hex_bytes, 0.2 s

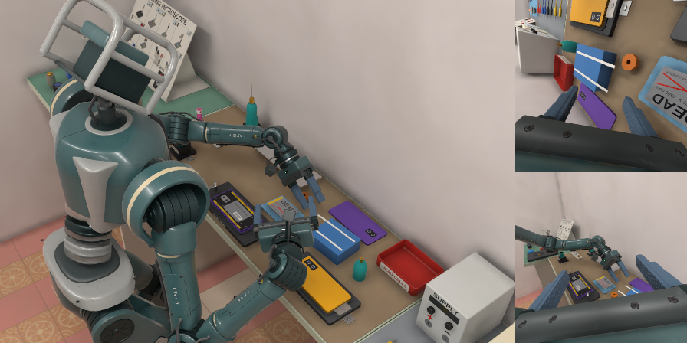R 66 928 993, 1 7 100, 98 -20 0, 110. L 157 1128 1227, 50 64 -58, -42 77 49, 74. Base. Camera 1203, 0 64 77, 100 0 0

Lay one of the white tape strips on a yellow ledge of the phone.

8008008008008008000007FD84683F8008008005A6800800800
